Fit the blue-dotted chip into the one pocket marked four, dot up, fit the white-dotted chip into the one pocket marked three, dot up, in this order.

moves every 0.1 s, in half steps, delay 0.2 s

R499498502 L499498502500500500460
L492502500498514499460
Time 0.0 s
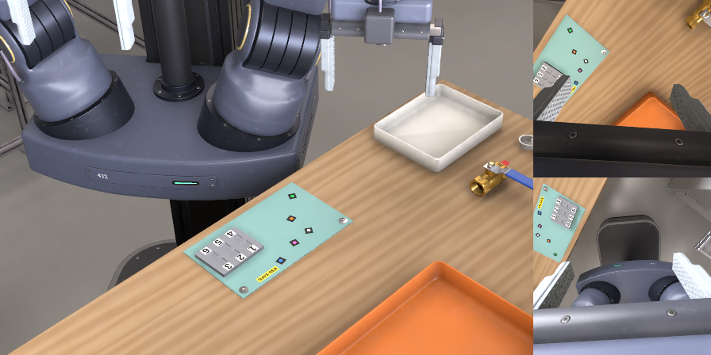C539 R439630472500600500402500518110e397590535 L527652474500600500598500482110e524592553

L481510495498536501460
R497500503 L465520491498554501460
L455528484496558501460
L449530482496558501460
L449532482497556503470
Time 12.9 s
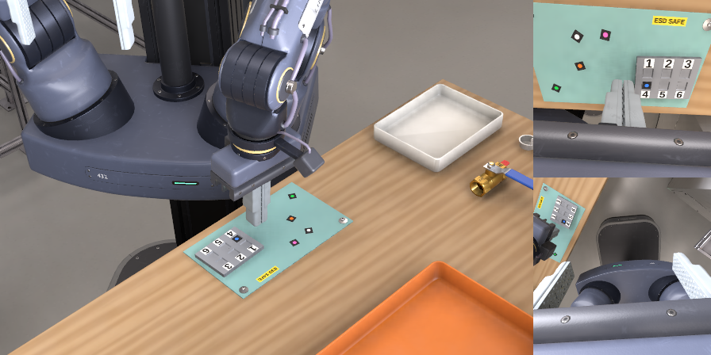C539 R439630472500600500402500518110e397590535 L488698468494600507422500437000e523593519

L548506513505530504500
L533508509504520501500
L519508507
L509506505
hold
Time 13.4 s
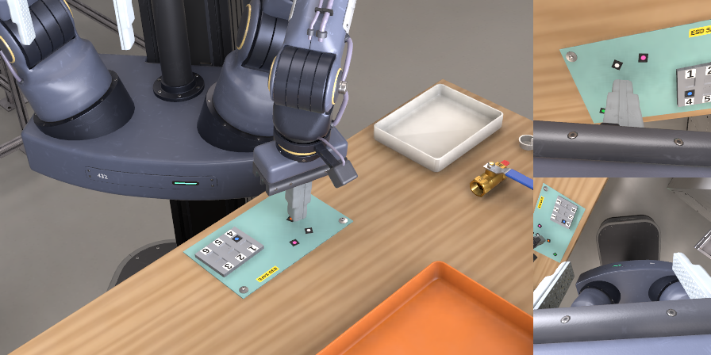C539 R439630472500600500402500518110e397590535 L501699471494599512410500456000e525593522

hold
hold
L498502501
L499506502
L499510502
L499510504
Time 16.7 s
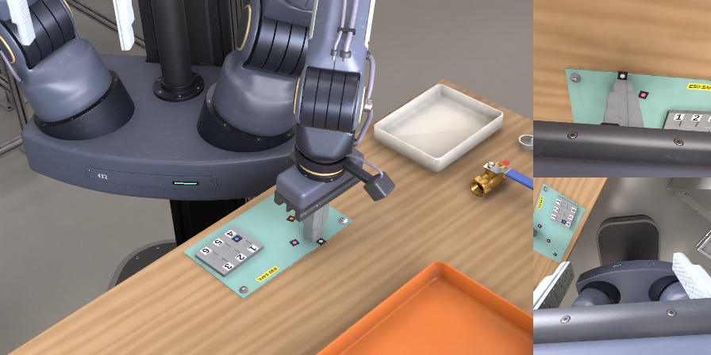C539 R439630472500600500402500518110e397590535 L505703465490599510426500432000e526595517

L499500502489500489500
L496500505480500482515
L496498505483500485500
hold
hold
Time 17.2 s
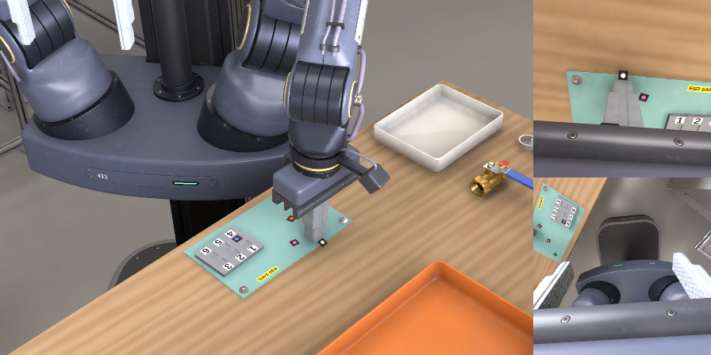C539 R439630472500600500402500518110e397590535 L505703464497600503426500432000e525594520

hold
hold
L503500497
L508500494
L507500496
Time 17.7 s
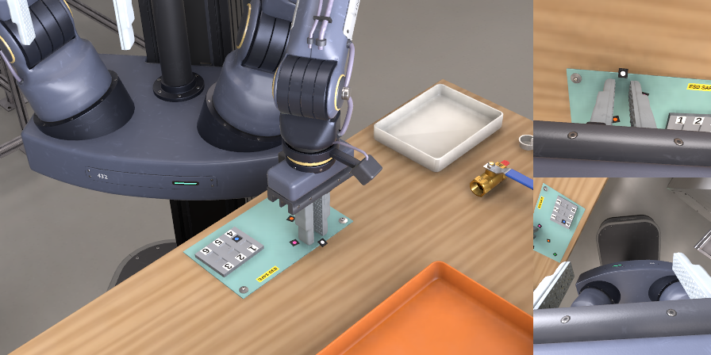C539 R439630472500600500402500518110e397590535 L505703465500600500426500432015e525594521

L502500499
hold
hold
L499500502
L499500502500502500497
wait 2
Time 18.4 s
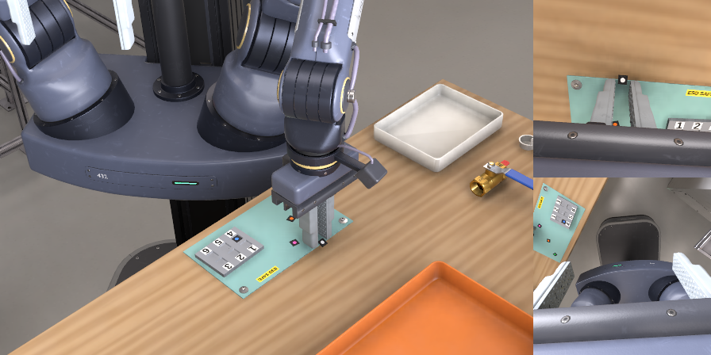C539 R439630472500600500402500518110e397590535 L507703463500600500426500432015e525594520

hold
L499500502500500500497
hold
hold
hold
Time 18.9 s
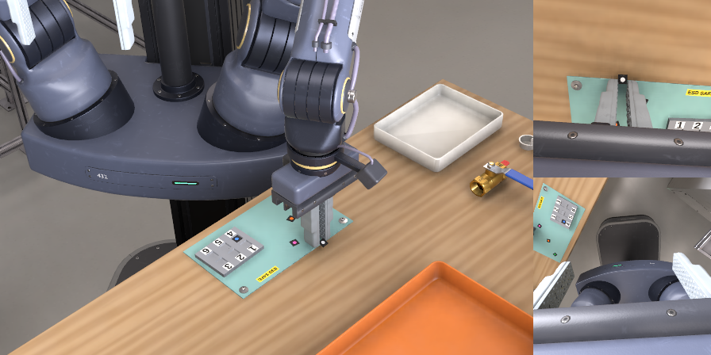C539 R439630472500600500402500518110e397590535 L507703463500600500426500433010e525594520

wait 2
L499494502
L498488501
L484484498500498500500
L469482494501498502500
L451484489503498503500
L438486485503498503500
L430490483
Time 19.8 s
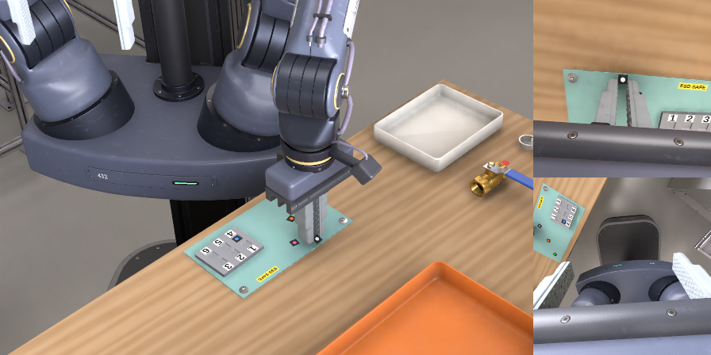C539 R439630472500600500402500518110e397590535 L504701462499600501427500432010e525594520

L428492484501498502500
L428496483503496503500
L430498483
L436500485501498502500
L445502487501498504500
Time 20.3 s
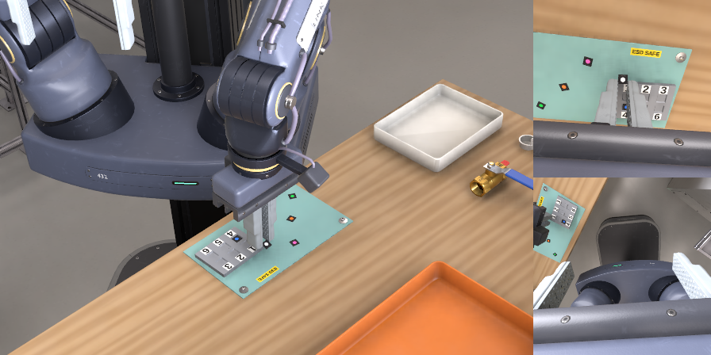C539 R439630472500600500402500518110e397590535 L486698458497600503428500430010e521595512

L463506492
L474506495
L486504498
hold
hold
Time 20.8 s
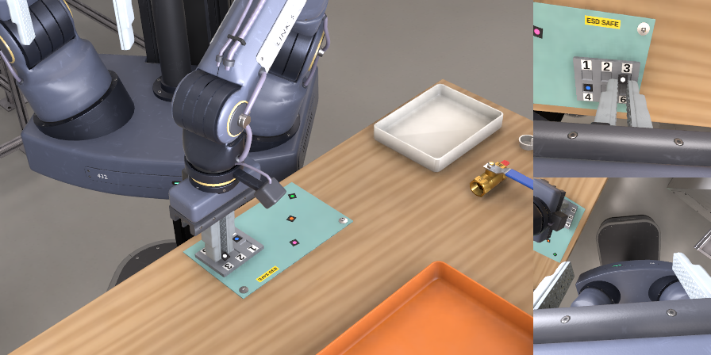C539 R439630472500600500402500518110e397590535 L474700455495600505429500430010e516597504

hold
hold
L501502502500506500500
L501504504500510500500
L499504504
L499504502
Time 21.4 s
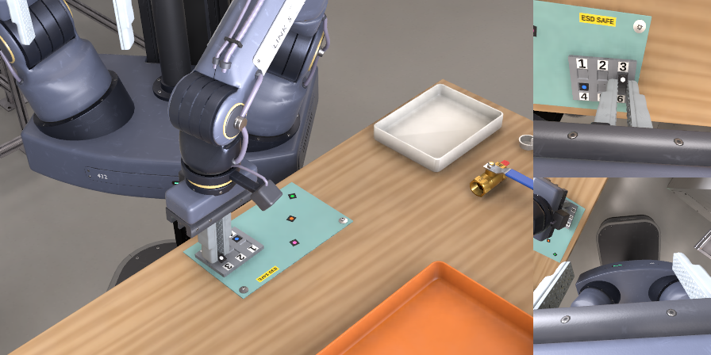C539 R439630472500600500402500518110e397590535 L474700455495600505428500431010e516598504

hold
hold
L499500504
hold
hold
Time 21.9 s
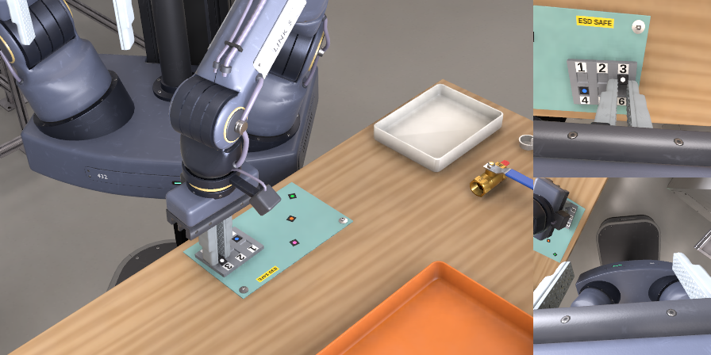C539 R439630472500600500402500518110e397590535 L474701455495600505426500433010e516598503

hold
L499498502500500500507
hold
hold
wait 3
L499496502
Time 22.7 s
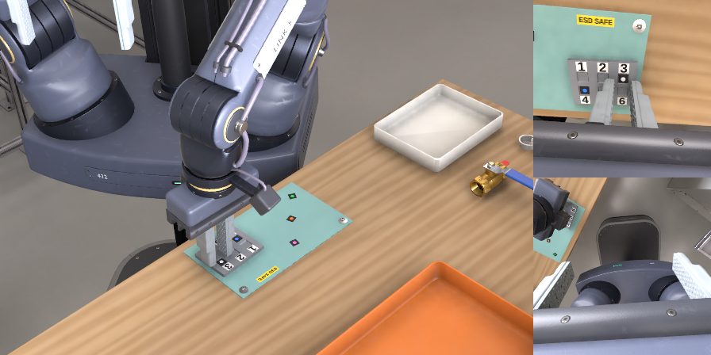C539 R439630472500600500402500518110e397590535 L474701455495600505426500433017e516598503

L499492502
L499486502
L499482502
L500486500
hold
L499498502
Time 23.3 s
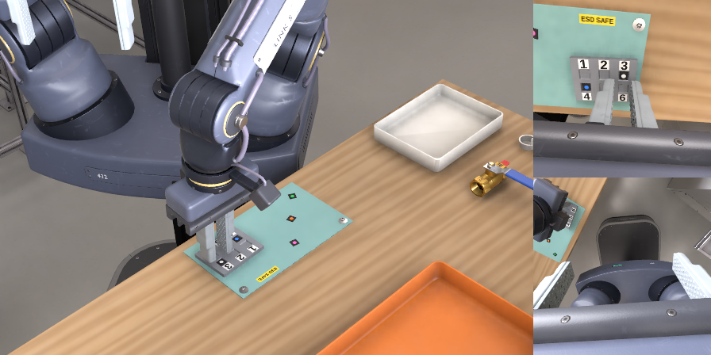C539 R439630472500600500402500518110e397590535 L474699455495600505426500433017e516597504

hold
hold
L501478502499500498533
L505458504497500495500
L514436508495500496500
L525426513495500496500
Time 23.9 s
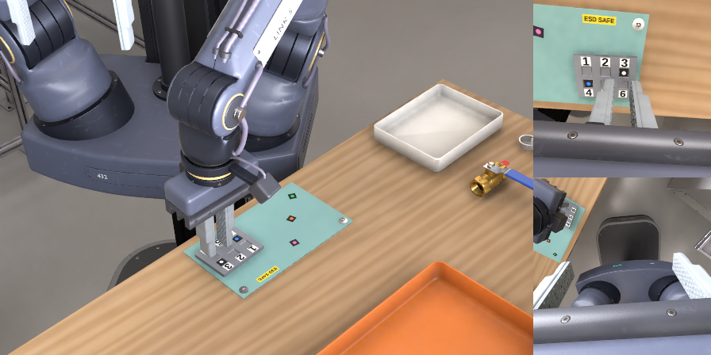C539 R439630472500600500402500518110e397590535 L474696455496600504426500433017e516597505

L533426515495500495500
L534440513495502495500
L526458511
L518472509
L509486506
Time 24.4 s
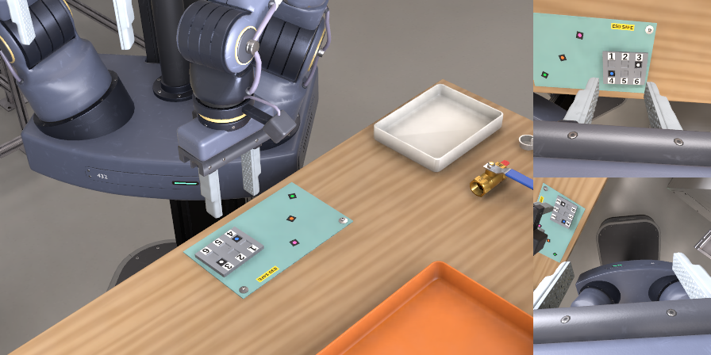C539 R439630472500600500402500518110e397590535 L481679458500600500426500433050e520593518

hold
hold
L499500502
hold
hold
